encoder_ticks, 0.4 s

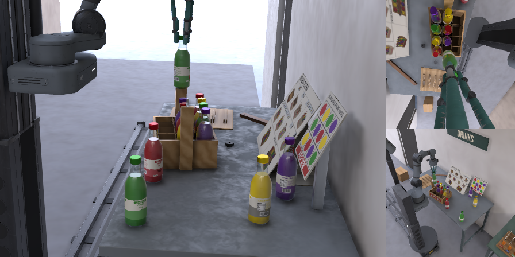R joints -59 44 9 97 -26 89 23, 442 219 381, -1 0 -100, -55 -83 1, 29. Torso joints 820. Base. Camera 660 -1590 660, -9 95 -31, 99 11 3
1371,2549,2156,3147,1751,3056,2310,29,820,0,0,2048

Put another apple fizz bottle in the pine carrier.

1326,2596,2230,3273,1844,2802,2397,0,821,0,0,2048
